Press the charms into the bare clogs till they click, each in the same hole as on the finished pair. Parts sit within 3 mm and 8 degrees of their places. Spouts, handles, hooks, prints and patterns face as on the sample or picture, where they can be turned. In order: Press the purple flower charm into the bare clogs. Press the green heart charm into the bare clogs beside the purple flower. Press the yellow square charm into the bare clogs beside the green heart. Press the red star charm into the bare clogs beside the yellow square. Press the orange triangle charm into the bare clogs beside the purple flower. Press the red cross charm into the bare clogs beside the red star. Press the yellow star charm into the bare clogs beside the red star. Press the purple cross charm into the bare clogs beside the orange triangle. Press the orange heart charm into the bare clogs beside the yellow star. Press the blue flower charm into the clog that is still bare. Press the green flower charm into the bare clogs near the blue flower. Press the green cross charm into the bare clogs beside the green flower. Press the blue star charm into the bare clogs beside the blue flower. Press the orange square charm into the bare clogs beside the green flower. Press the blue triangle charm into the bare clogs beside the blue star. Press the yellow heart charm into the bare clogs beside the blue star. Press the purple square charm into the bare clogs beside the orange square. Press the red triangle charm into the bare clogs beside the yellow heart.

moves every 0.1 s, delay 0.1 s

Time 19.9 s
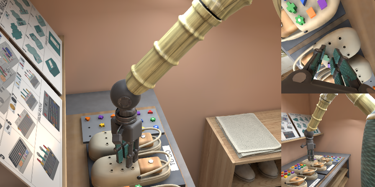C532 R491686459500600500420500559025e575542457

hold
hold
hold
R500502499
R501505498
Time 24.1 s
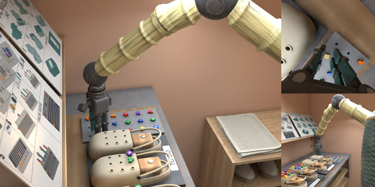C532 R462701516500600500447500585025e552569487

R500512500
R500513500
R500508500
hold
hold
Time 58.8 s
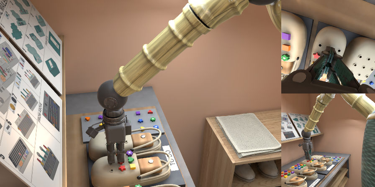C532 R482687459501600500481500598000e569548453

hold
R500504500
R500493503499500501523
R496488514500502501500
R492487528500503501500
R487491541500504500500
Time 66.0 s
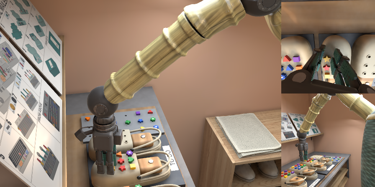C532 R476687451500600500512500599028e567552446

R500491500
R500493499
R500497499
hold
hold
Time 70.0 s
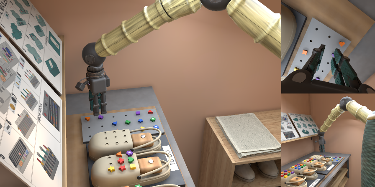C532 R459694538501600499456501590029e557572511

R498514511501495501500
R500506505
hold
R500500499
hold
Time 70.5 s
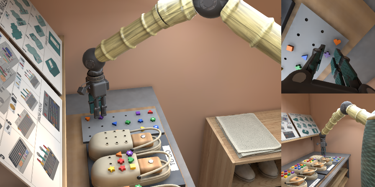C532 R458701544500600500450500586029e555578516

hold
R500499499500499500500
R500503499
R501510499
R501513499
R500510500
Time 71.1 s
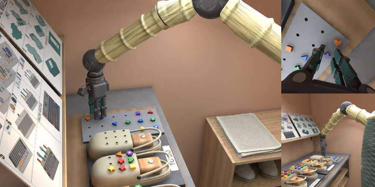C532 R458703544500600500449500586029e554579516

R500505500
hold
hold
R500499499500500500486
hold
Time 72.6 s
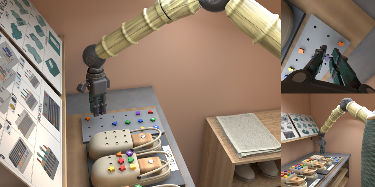C532 R460693536500600500454500589020e557572512

R509469456500506499500
R509476452500505499500
R510484449500505499500
R511491447500505500500
R511496446499506500500
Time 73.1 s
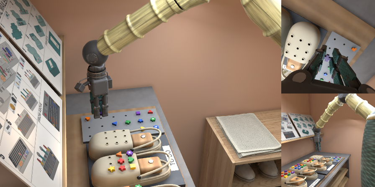C532 R465680511500600501463500593020e563557496

R512499446499506499500
R511500447500505500500
R511502446500505500500
R511503447499506500500e504494462
R510504453499506500500e503496465
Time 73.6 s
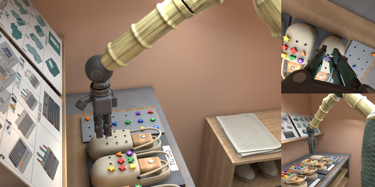C532 R471680482500600500473500596020e566550476

R508505460500505499500e502498472
R506505470500504499500e501500480
R504504481500503500500e501501487
R502502490e501500495
Re500500499
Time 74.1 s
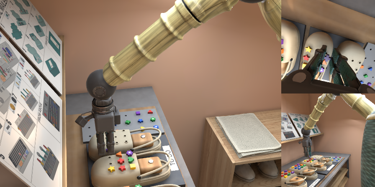C532 R474682465500600501481499598020e567549462

R500500500499500500500
hold
R500501500
R500505499
R500510499
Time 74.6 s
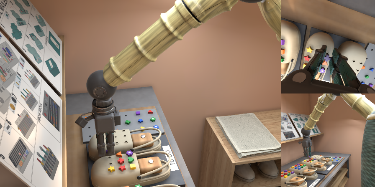C532 R474683465500600500481500598020e567549462

R500511500
R500509500500500500510
R501505500500500500507
hold
hold
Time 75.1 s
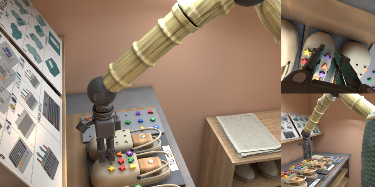C532 R474687465500600500481500598027e565552462

R500499500
R500494500
R500490499500500500473
R500492499
hold
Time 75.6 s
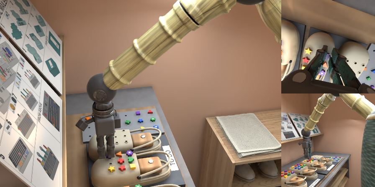C532 R474685465500600500481500598004e566551462

hold
R500501500
R498503500
R496507499
R497510499
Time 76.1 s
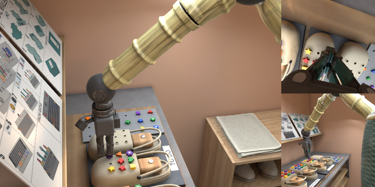C532 R473685465500600500481500598000e566551462

R499511499
R500513500
R499516500
R499517500
hold
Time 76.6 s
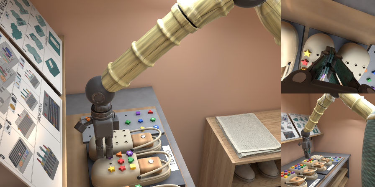C532 R473687465501600500481500598000e564552462

hold
R500504500
R499494501500499501521
R496489510500495501500
R493489521500489501500
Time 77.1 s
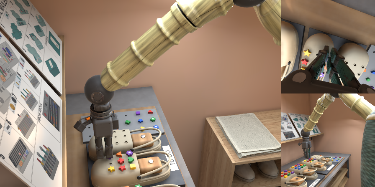C532 R472686465501600500479500598020e565552462

R488492534500485501500
R485497542500482500500
R483498546500481500500e492510539
R483499549500481500500
R482499550500481500500
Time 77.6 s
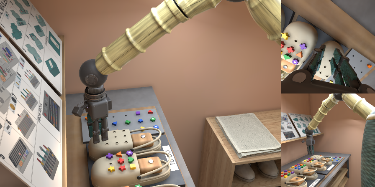C532 R465682486500600500451500587027e563554479

R482501550500482500500
R482501549500482501500
R483502549501481501500
R483506548501481501500
R483512546500482500500
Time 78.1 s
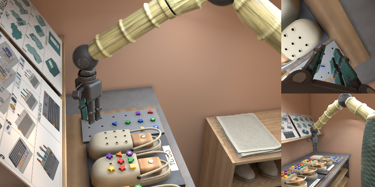C532 R455683513500600500423500564027e559564502

R483520544500482500500
R485526542500481501500
R488528534500481501500
R491526526501482501500
R494521517501485501500
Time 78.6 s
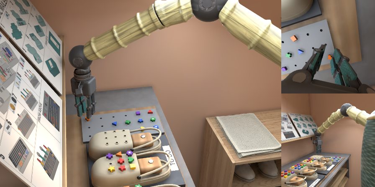C532 R448695535501600499406501534027e554582519

R496515511501490501500
R498507505500495501500
hold
hold
hold
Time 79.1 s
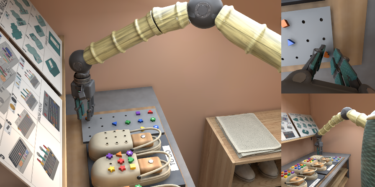C532 R446701540500600500402500521027e552589523

hold
hold
R500506499500499500500
R500512498
R500512499
R500508500
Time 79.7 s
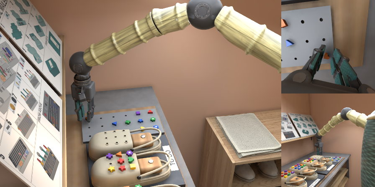C532 R446703539500600500402500520027e552590523

hold
R501500499
R500499499500500500487
hold
hold
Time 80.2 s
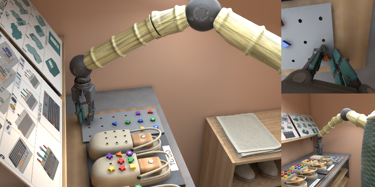C532 R446706539500600500402500520027e551592523

hold
R501498499
R501491499501500500493
R501483498501500500504
R503476491500502500500
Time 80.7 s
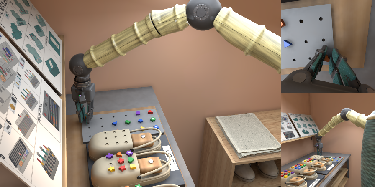C532 R446703539500600500402500520018e551591523

R506473481500504500500
R510466471500505500500
R513463464500506499500
R515465458500507499500
R516472453500507499500
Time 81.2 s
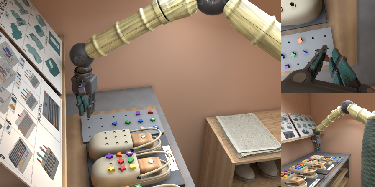C532 R450687526500600500404499529018e557576517

R517481450499507499500
R518488449499507499500
R519494447500507500500
R519498446500507500500
R519499446499507500500
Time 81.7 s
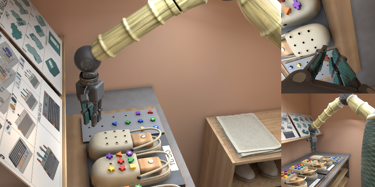C532 R460679499500600501409499541018e562560502

R519500447499507499500
R519501448500507499500
R518502448500507500500
R517503448499507500500
R517505453499507499500
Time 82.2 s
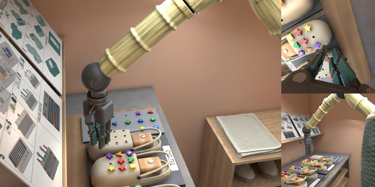C532 R470680470500600500415500553018e566551483

R513506463500506500500
R509505475500504500500e502497478
R505502487
hold
hold
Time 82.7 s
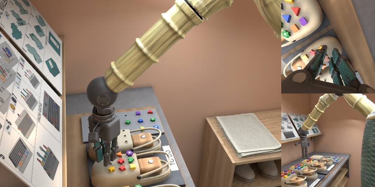C532 R475682455500600500420500559018e567549470

hold
R500505499
R500510499
R500510499
R500506500500500500510
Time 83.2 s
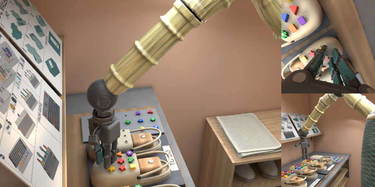C532 R475685455500600500420500559018e566550470

R500502500500500500507
hold
hold
hold
R500497500
R500495500500500500475
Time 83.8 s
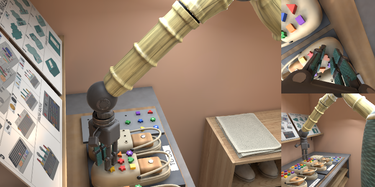C532 R475686455500600500420500559025e565551470

R500495499
hold
hold
R501501500
R502504500
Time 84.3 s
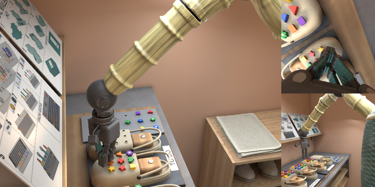C532 R475685455500600500420500559000e566550471

R502507499
R501509498
R500510499
R500513499
R500517499
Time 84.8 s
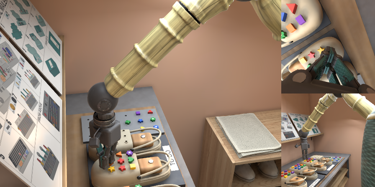C532 R475687455500600500420500559000e565551470

hold
R500517499
hold
hold
R500505499
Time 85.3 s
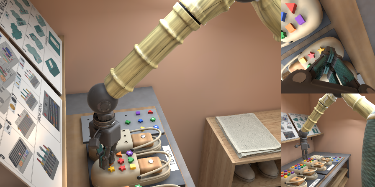C532 R475687455500600501420499559000e565551469

R501493500498500500522
R504485506499502500500
R508480514500503501500
R515485526500504501500
R520493538499505500500
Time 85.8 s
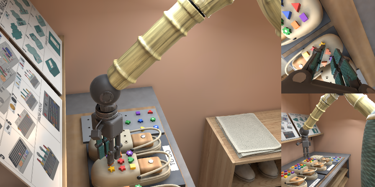C532 R478681459500600501421499562028e569548471

R523498546499505500500
R525499548500505500500
R527499548501505499500
R526499547501505499500
R525500547500505500500
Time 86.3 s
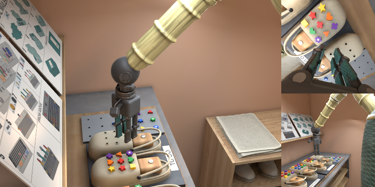C532 R491680484500600500428500569028e578540485

R525500548500505500500e517492522
R526500548501505499500
R525499546501505499500
R525501547501505500500
R525505547500505500500
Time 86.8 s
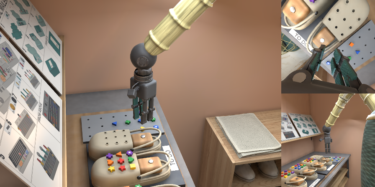C532 R505680510500600500435500576028e587536499

R522517540500505499500
R517530532501506499500
R509538518501506500500
R504538506501505500500
R501529501501503500500
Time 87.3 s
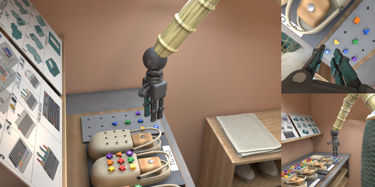C532 R514693526500600499443501582028e588540510

R500520499501502500500
R500509499500502500500
hold
hold
hold
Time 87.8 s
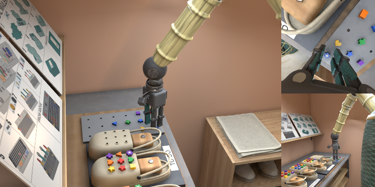C532 R514701526500600500445500584028e581545511

hold
hold
R501507500
R501514500
R500514500
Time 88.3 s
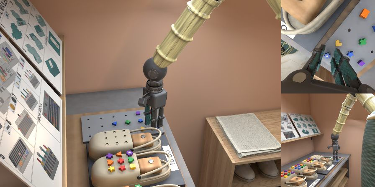C532 R514703526500600500445500584028e581545511

R500508500
hold
R501500500
R500500500500500500486
hold
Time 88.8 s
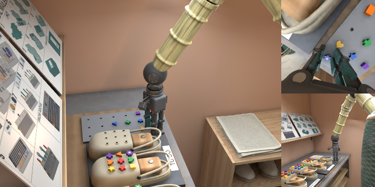C532 R514706526500600500445500584028e578548512

hold
hold
R500498499
R500492499500500500493
R500483500
R500474500500502500504
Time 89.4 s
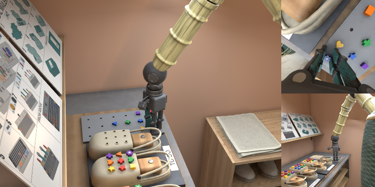C532 R514705526500600500445500584019e579547511

R500467498500505500500
R497458494500507500500
R493453489500508500500
R486457478500508500500
R479467468500508500500
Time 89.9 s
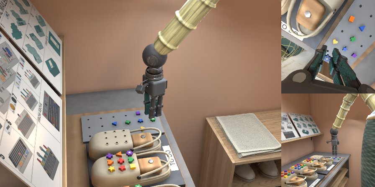C532 R513685524500600500454500589019e589537506

R473481460500508499500
R470493457500508499500
R471502456500508500500
R471506456500508501500
R472510457500509501500e477513465
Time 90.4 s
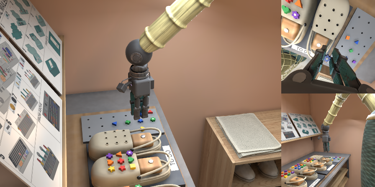C532 R499676504501600500468500595019e584536487

R474513461499508500500e478515468
R480513470499506500500e482513477
R487510481500505501500e489509487
R495505491e495504495
Re499501499
